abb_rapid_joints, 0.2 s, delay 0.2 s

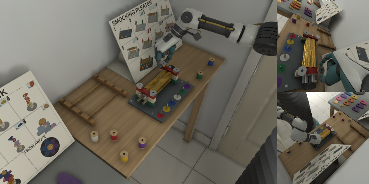R joints 26 39 65 62 -70 -49, 508 -479 97, 0 0 -100, 87 50 0, 16, tips 7 25 124, 24 66 125, 7 45 69, -10 42 62, -22 40 55. Torso joints 408. Base. Camera 536 402 789, 6 -70 -71, -99 -12 3
MoveAbsJ [25.5,39.1,65.3,62.1,-69.7,-49.1], vmax, fine, tool0;
g_MoveTo 16.0;
Set_thumb [6.5,24.7,124.1];
Set_index [24.4,66.2,125.2];
Set_middle [6.7,45.1,69.3];
Set_ring [-9.8,42.1,61.6];
Set_little [-21.6,40.4,55.5];
Set_torso [407.7];
Set_base [0.0,0.0,0.0];

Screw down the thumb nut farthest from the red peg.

g_MoveTo 0.0;
Set_thumb [9.1,43.5,122.0];
Set_index [23.3,47.1,121.2];
Set_middle [6.7,45.1,69.4];
Set_ring [-9.9,42.1,61.8];
Set_little [-20.9,40.5,54.7];
Set_base [-0.2,0.1,0.0];
